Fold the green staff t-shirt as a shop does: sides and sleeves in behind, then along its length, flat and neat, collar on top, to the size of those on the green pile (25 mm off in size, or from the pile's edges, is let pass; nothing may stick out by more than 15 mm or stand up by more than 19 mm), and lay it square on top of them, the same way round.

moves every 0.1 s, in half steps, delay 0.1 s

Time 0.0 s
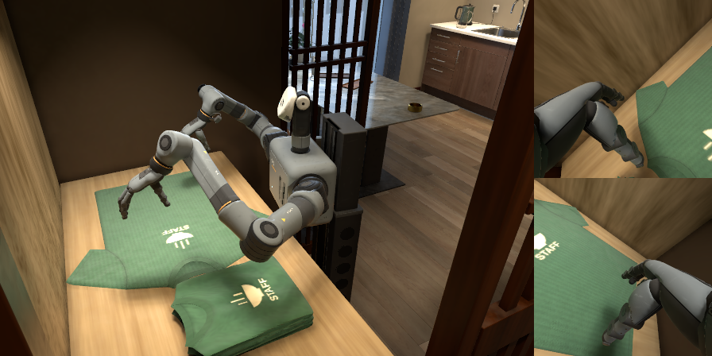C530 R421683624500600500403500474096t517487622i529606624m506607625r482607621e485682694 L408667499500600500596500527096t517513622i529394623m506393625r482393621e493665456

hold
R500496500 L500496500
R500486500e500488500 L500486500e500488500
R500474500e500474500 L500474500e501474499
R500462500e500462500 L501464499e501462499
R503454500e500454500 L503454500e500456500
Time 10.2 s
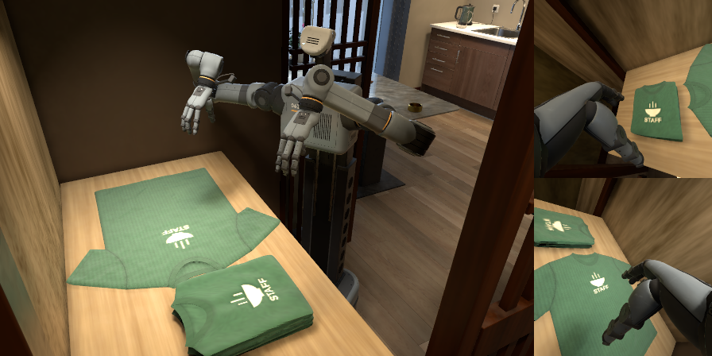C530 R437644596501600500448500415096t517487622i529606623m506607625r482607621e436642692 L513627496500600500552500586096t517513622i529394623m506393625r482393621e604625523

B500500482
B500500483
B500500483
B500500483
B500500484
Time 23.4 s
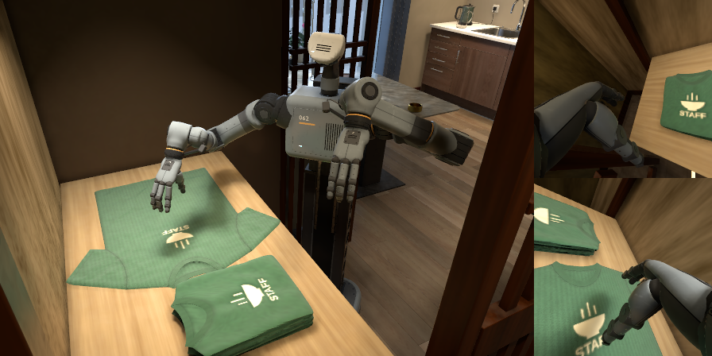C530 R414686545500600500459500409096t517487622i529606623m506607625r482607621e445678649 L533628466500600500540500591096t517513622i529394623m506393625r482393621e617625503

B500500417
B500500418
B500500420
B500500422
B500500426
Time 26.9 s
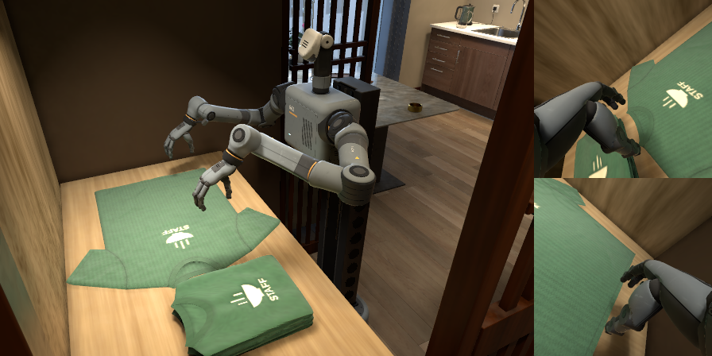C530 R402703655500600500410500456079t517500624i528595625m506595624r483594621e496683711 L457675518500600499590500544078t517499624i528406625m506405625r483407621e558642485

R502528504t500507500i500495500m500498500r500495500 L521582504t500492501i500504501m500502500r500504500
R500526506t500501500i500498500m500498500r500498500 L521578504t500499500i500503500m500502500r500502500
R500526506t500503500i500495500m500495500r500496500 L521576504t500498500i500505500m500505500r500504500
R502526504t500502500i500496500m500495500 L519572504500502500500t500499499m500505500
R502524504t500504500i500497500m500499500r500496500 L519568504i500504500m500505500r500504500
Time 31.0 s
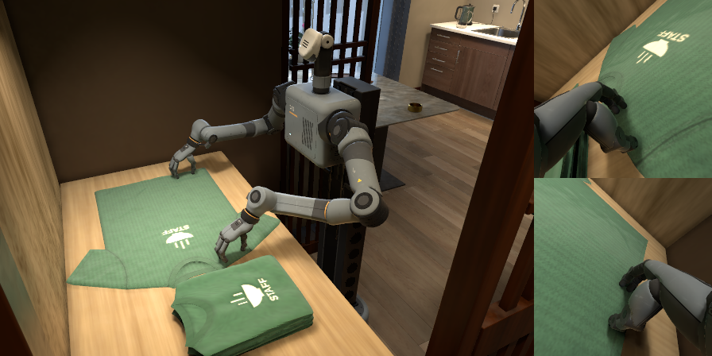C530 R403729656500600500410500457056t517510624i527582625m506583624r484583621e503689707 L467728520499600500590501543055t517489624i527417625m506417625r484417621e570664490

R494504497t502523497i499487499m500493499r500495500 L497504497t501477497i499513499m500507499r500505500
Rt502528494i499483497m500490498r500495500 L494504497t502474495i499516498m500510499r500504500
R496502499t501519496m500491499r501493500 Lt501482496i499513498m500509499r501507500
R496502499t500507498i499492499m500493500r501493500 L497504497t500493498m500507500r501507500
R496500499t499496502i500500501m500498501r500497500 L497502497t499504501i500501500m500502500r500504500
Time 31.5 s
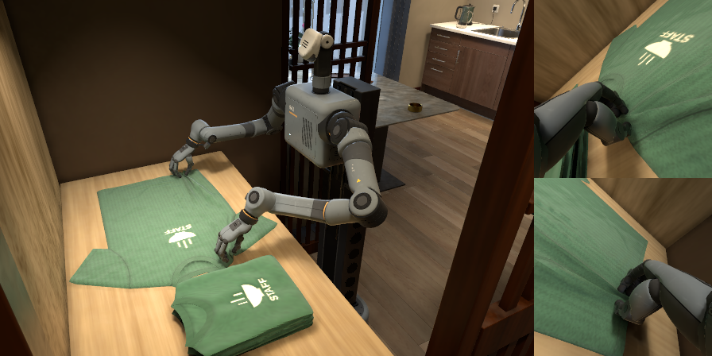C530 R402729655500600500410500457013t519539619i525565622m506571623r485573621e502689707 L466728520500600500590500543013t519461619i525434623m506428623r485427621e569664490

R496500499t499488503i500505502m500501501 L497502497t499512503i500496501m500500501r500500499
R494502497t499484504i501508502m500503501r500502500 L497502497t499516504i501493502m500498501r500498500
R494502497t499488503i500505501m500501501r500500499 L494502497t499511503i500495502m500500502r500500501
R494502497t499492502r500499500 L494502497t499508502r500501500
Rt499499501i500499501m500498501r500497500 L494504497t500501501i500500501m500501501r500502500
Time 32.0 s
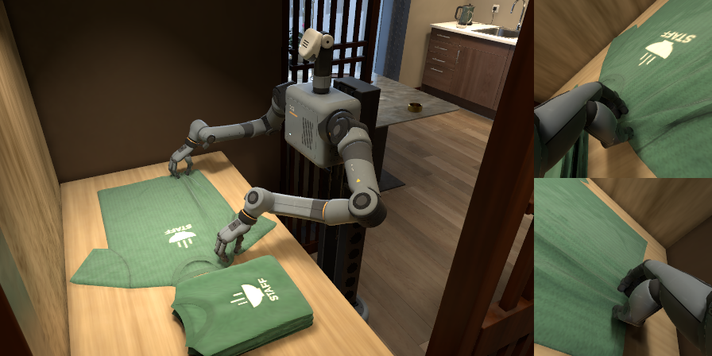C530 R401729655500600500410500457030t517525623i526570624m506571624r485572621e501689706 L465728519500600500590500543028t517474623i526430624m506429624r485428621e568664490

R496504499t500504499i500499500m500499500r500495500 L494504497t500496500i500501500r501506500
R494504497t501512498i500495499m500498499r500495500 Lt501488498i500504499m500501499
R494504497t501520495i499491497m500496498r500496500 L494506497t501482496i499508498m500504499r500505500
R494504497t502524492i499488496m500494498 L493504496t502479493i499511497m500506498r500503500
R494502497t503524490i499487496m500493498r500498500 L494502497t502480492i499512497m500507498r500502500
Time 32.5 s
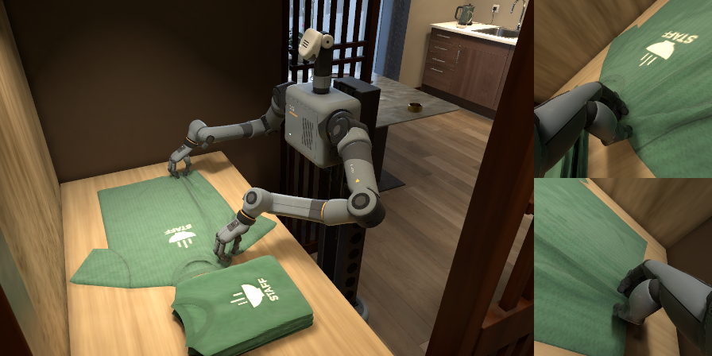C530 R400729654500600500410500457011t518537621i525563623m506567623r486565621e500690706 L464728518500600500590500543011t518463621i525436623m506434623r486435621e567665490

R496500499t502517492i499489497m500493498r500498500 L497502497t502483493i499511497m500506499r500503500
R496500499t502514494i499489497r500498500 L497502497m500505499
R496500499t502515494i499487496m500494499r500497500 L494502497t502484493i499511496m500506498r500503500
R494502497t502516493i499486496m500494499r500497500 L494502497t502483492i499513496m500507498r500503500
R494502497i499485495m500493498r500497500 L494502497t502482492m500508498
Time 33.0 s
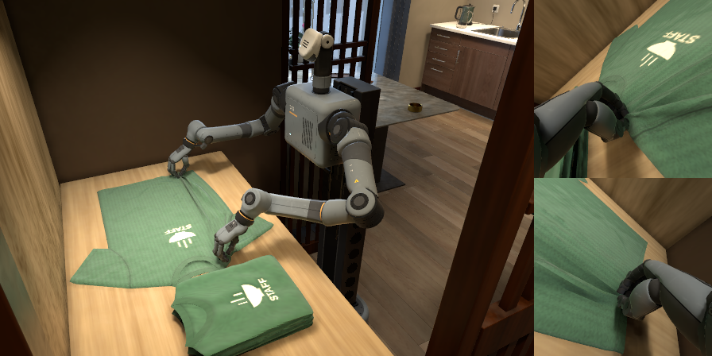C530 R398729654500600500410500457000t518546619i525561623m506563623r486562621e499690705 L463728518500600500590500543001t518456619i525440623m506437623r486439621e566665490

R494502497t502517491i499484494m500492497r500497500 L494502497t503481491i499515495r500502500e494494497
R494502497t503518491r500497500 L496502496t503479490i499515494m500509497r500502500
R494502497i499484494 L496504496i499516494r500502500
R494502497t503519491m500492498 L494504497r500502500
Lt503478489i499517493
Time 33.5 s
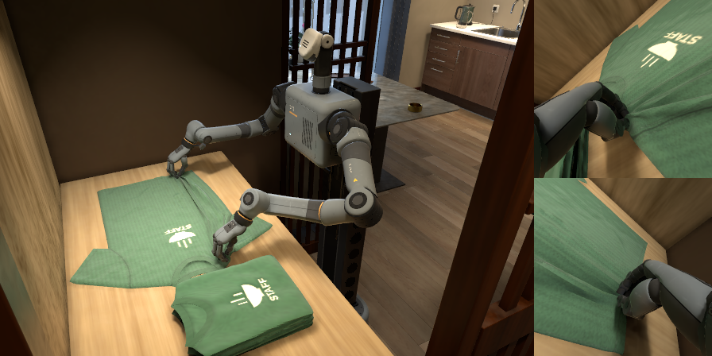C530 R397729653500600500410500457000t518546619i525560624m506562623r486558621e497690705 L462728518500600500590500543000t518456620i525440624m506439624r486443621e565664490

Ri499483493m500491497r500499500 L497504497m500509496
Rt503520490 Lr500501500
Ri499482493r500499500
Rr500499500
Rm500491496
Rt503521489m500490496r500499500
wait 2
R493494499 L494494495
R487484496 L487484490
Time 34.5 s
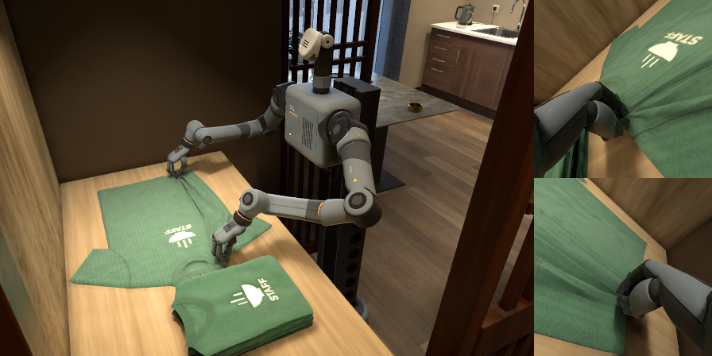C530 R397729653500600500410500457000t518546620i525560624m506561624r487555621e497690705 L462728517500600500590500543000t518456620i525440624m506439624r487444621e565664490

R479472491 L478472488
R471464487i498481492 L474464487
R470460488 L471460484
R470460488 L471460484
R470460488 L470460485
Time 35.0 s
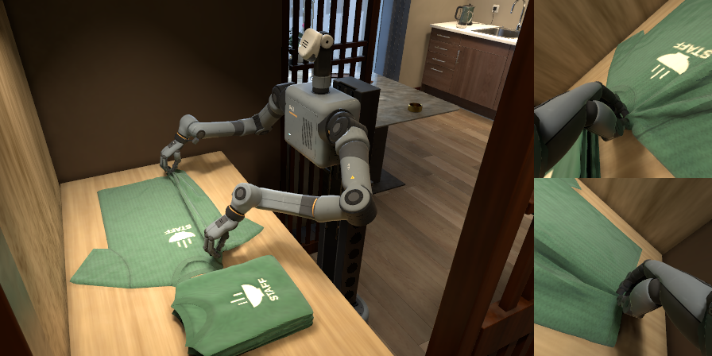C530 R389719650500600500410500457000t518546620i525560624m506560624r487555621e488687703 L454718513500600500590500543000t518456620i525440624m506439624r487444621e560661489

R471462487 L471462487
R471462487 L473460485
R470460488 L473460485
R471460490r500499500 L471462487
R470460488 L470462485
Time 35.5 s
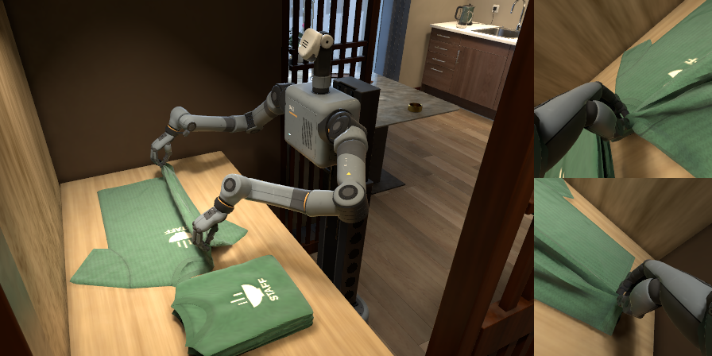C530 R382710647500600500410500457000t518546620i525560624m506560624r487555621e480684700 L447709510500600500590500543000t518456620i525440624m506439624r487444621e556658488

R470462488 L471460484e477480498
R473464488 L474464484
R484478493 L484478491
hold
L501498501
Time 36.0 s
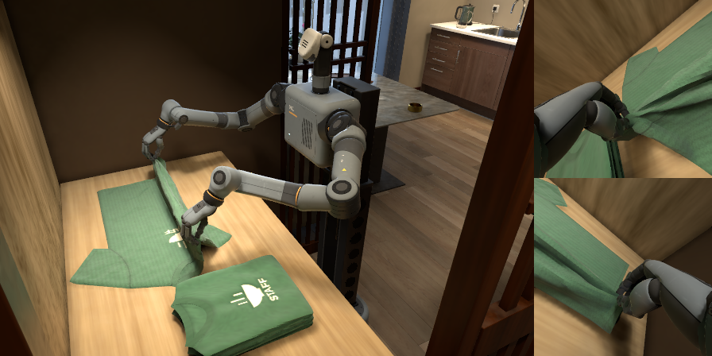C530 R376702644501600500410501457000t518547620i525560624m506560624r487555621e472680696 L441701506500600500590500543000t518456620i525440624m506439624r487444621e550654488

hold
hold
hold
hold
hold
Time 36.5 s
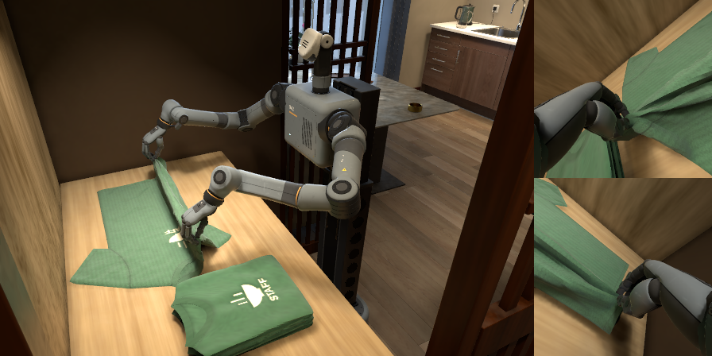C530 R376702644500600500410500457000t518547620i525560624m506560624r487555621e472680696 L441701507500600500590500543000t518456620i525440624m506439624r487444621e550654488

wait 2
R491490497 L491490495
R481480493 L483480489
R473472491 L476472488
R470468488 L471470484
R467464488 L470466482
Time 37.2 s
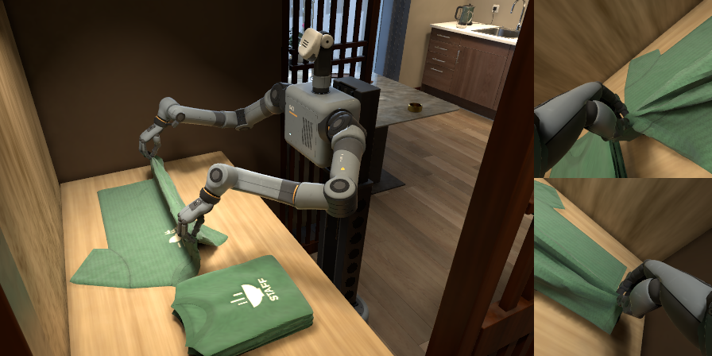C530 R371697642500600500410500457000t518547620i525560624m506560624r487555621e467677693 L437696505500600500590500543000t518456620i525440624m506439624r487444621e546653488

R466462487 L467462483
R463460487 L465460481
R460458487 L463458478
R459458486 L463458478
R460458484 L463456478
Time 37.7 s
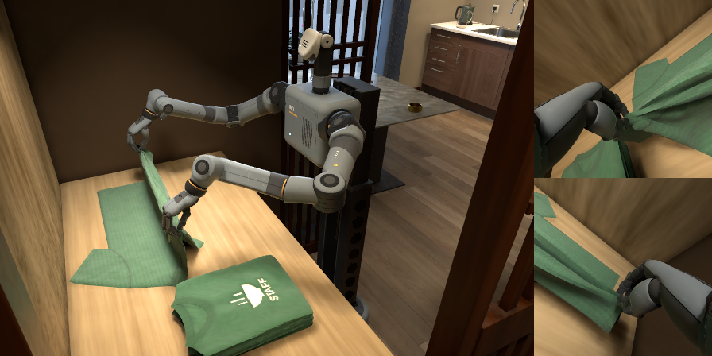C530 R363688639501600500410501457000t518547620i525560624m506560624r487555621e459671687 L429687500500600500590500543000t518456620i525440624m506439624r487444621e539650490

R461456486 L461456480
R461456486 L464458480499500501500
R463460487500502503500 L465460481
R464462488 L467460480
R467464488 L470464482
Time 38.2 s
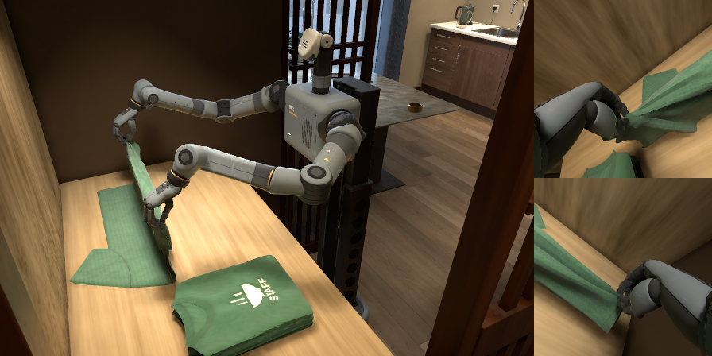C530 R351676634500600500410500457000t518547620i525560624m506560624r487555621e448660676 L417675494500600500590500543000t518455620i525440624m506439624r487444621e527644494

R470466488 L473466485e471478514
R474472492500500500500 L477472487e478480512
R479476494 L481476488e479482511
R487486496 L490486490
hold
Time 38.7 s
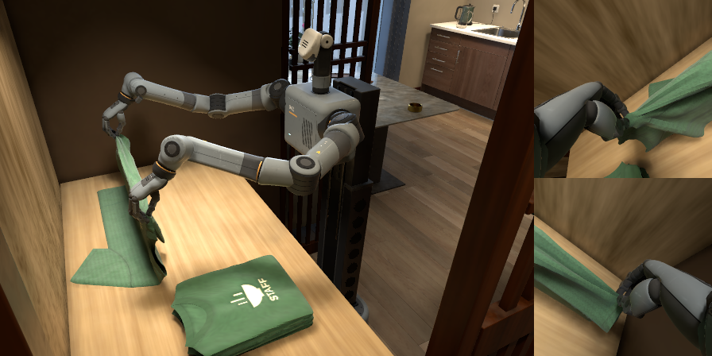C530 R344669631500600500410501457000t518547620i525560624m506560624r487555621e444652669 L411668490500600500590500543000t518455620i525440624m506439624r487444621e522640497

hold
hold
hold
hold
hold
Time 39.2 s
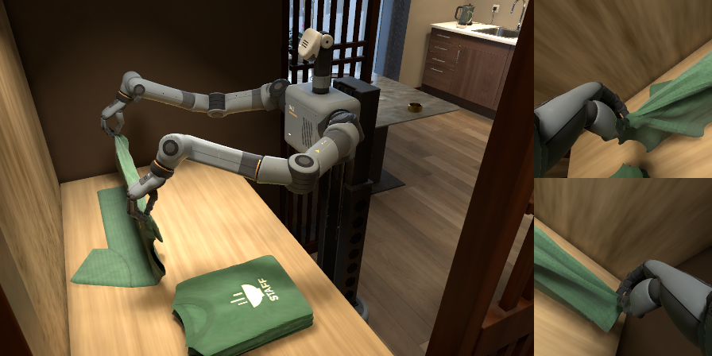C530 R343668631500600500410500457000t518547620i525560624m506560624r487555621e444651668 L410667490500600500590500543000t518455620i525440624m506439624r487444621e521639497

hold
hold
hold
hold
hold
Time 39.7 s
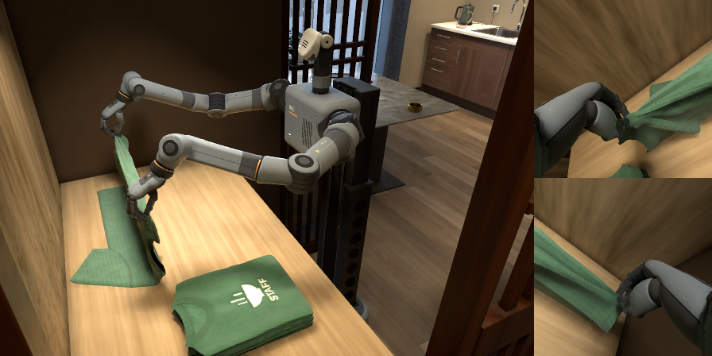C530 R343668631500600500410500457000t518547620i525560624m506560624r487555621e444651668 L410667490500600500590500543000t518455620i525440624m506439624r487444621e521639497

hold
hold
hold
hold
hold
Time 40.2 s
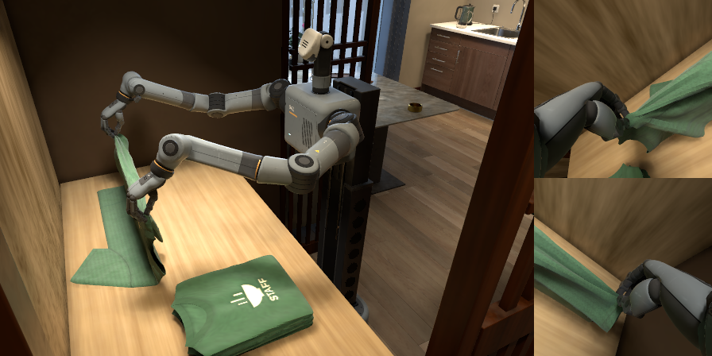C530 R343668631500600500410500457000t518547620i525560624m506560624r487555621e444651668 L410667490500600500590500543000t518455620i525440624m506439624r487444621e521639497

hold
hold
hold
hold
hold
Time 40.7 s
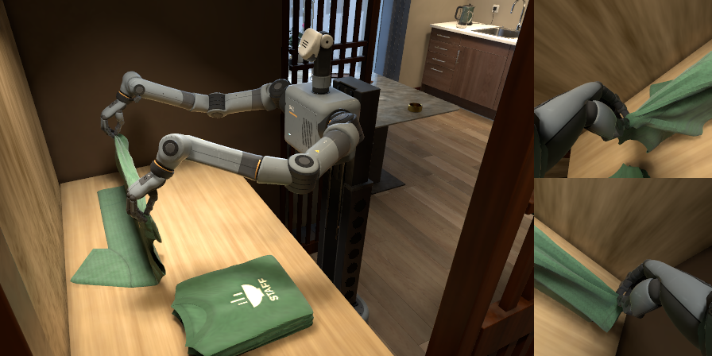C530 R343668631500600500410500457000t518547620i525560624m506560624r487555621e444651668 L410667490500600500590500543000t518455620i525440624m506439624r487444621e521639497

hold
hold
hold
hold
hold
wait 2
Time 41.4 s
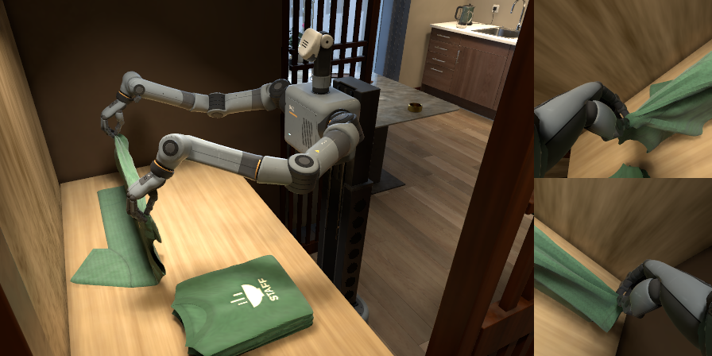C530 R343668631500600500410500457000t518547620i525560624m506560624r487555621e444651668 L410667490500600500590500543000t518455620i525440624m506439624r487444621e521639497

hold
R510504507499500501500 L511506502
R519510509 L520512508499500501500
R524512512500500503500 L524512509
R524512512500500503500 L526512511500500503500
R526518513497500503500 L527520512499500504500
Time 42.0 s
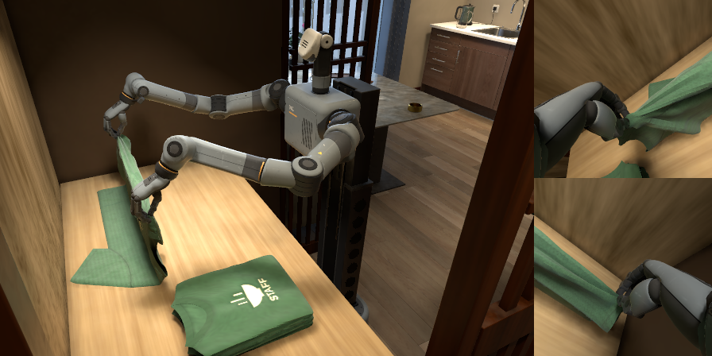C530 R347670632498600500410499457000t518547620i525560624m506560624r487555621e446657673 L414669492499600499590501543000t518455620i525440624m506439624r487444621e526642494

R527526515497500506500 L529528510497500506500
R530530515497500506500 L530530512497498506500
R530530515499500504500 L530530512499498504500
R530530515499500504500 L530530515497500503500
R529530513497500506500 L529532513496500504500
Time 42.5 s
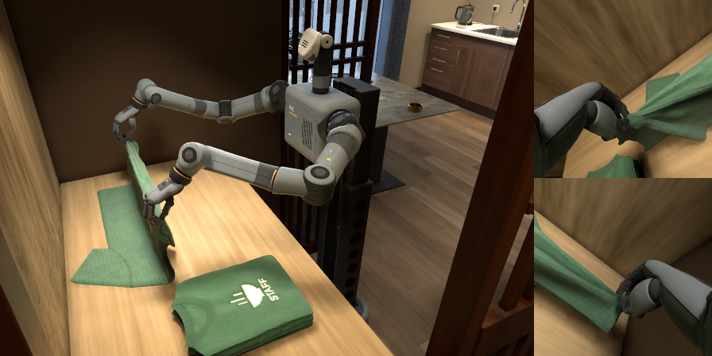C530 R354677636494600498410494457000t518547620i525560624m506560624r487555621e454667683 L421676495494600497590506543000t518455620i525440624m506439624r487444621e535647491

R529530513497500506500 L530532512497500506500
R530530515497500506500 L532532513497500506500
R532530513496500504500 L532532513497500506500
R532530513496500504500 L532532513499500504500e532508492
R529528513497500506500 L530530515499500504500
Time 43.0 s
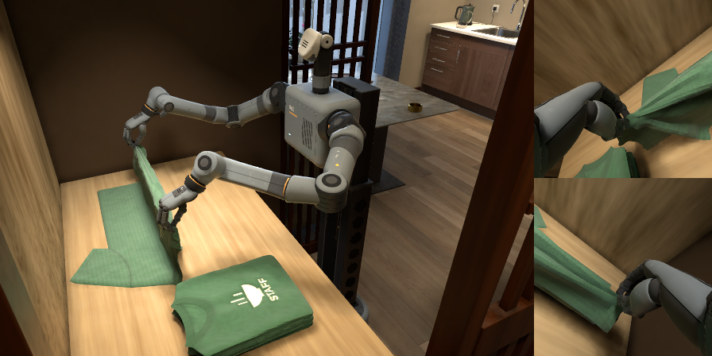C530 R361685639489599495410488457000t518547620i525560624m506560624r487555621e463675690 L428684499489599495590513543000t518455620i525440624m506439624r487444621e544651488

R529530513499500504500 L530530515497500506500
R530532512499500504500 L530532515497500506500
R532530513497500506500 L529532513497500506500
R529528513496500507500 L529532513497500506500
R529528513497500506500 L529530513497500506500
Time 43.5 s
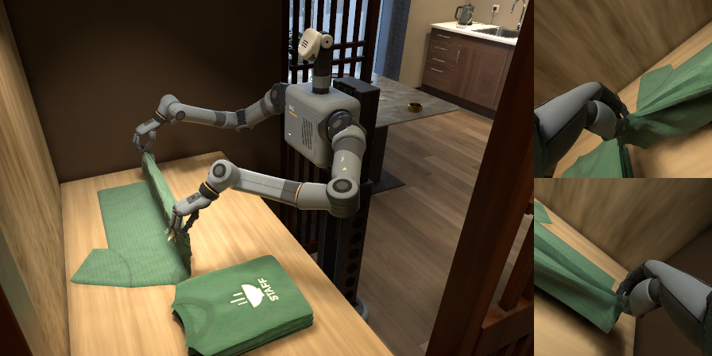C530 R368693642484598492411482458000t518547620i525560624m506560624r487555621e473682696 L435692502484598492589518542000t518455620i525440624m506439624r487444621e552655488

R527528512497500506500 L527528512497500506500
R527528512496500507500 L527528512497500506500
R527528512496500507500 L527528512496500507500
R527528512496498507500 L527528512496500507500
R527528512499498507500 L527528512496500507500
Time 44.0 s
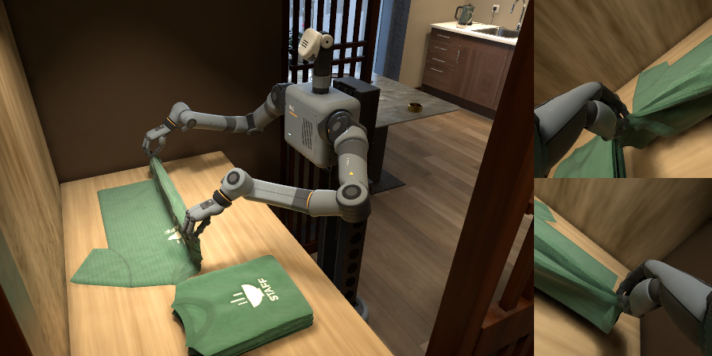C530 R376701645477597489412475459000t518547620i525560624m506560624r487555621e485687700 L442700506477597489587525542000t518455620i525440624m506439624r487444621e560659488

R527528512497500506500 L526528513496500507500
R526528511496500507500 L526528513497500506500e526510502
R524528512496500507500 L526528513497500506500e524508504
R527528512496500507500 L527528512496500507500
R527528512496500507500 L527530512497500509500
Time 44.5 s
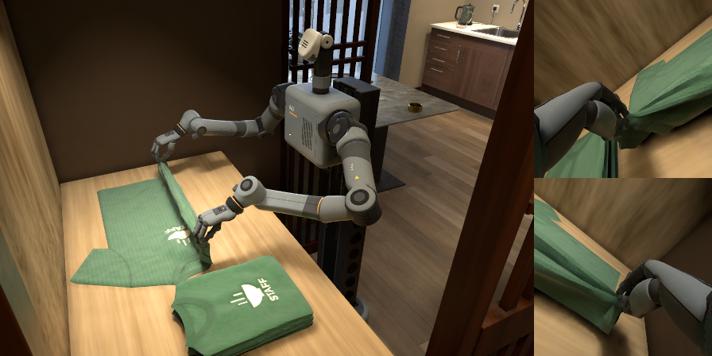C530 R382708649471595486415468459000t518547620i525560624m506560624r487555621e497692702 L449707509471595486586532541000t518455620i525440624m506439624r487444621e567662489

R527528512497500506500 L527530512499500507500
R523526511497500506500 L524526512497500506500
R513516507499500504500 L514516508
hold
R500500500
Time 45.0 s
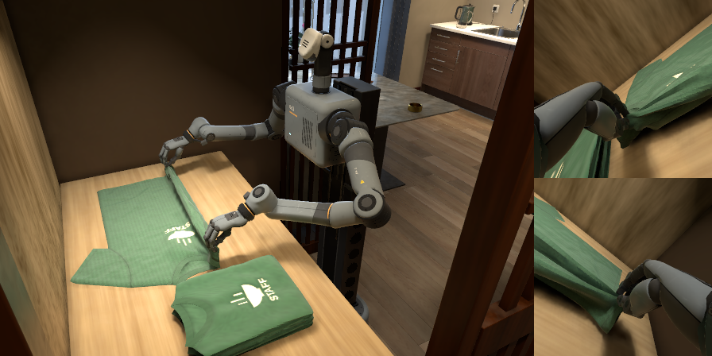C530 R388714651466593484416463460000t518547620i525560624m506560624r487554621e505694702 L454713512466593484584538540000t518455620i525440624m506439624r487444621e572666491

hold
hold
hold
hold
hold
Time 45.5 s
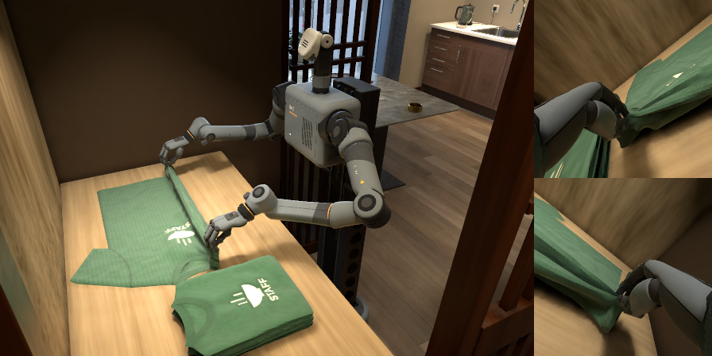C530 R388714651466593484416463460000t518547620i525560624m506560624r487554621e505694702 L454713512466593484584537540000t518455620i525440624m506439624r487444621e572666491

hold
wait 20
R510504504499500501500 L510504504499500501500
R517506508 L517506508
R523506511499500504500 L521506509499500504500
R523506511 L523506511
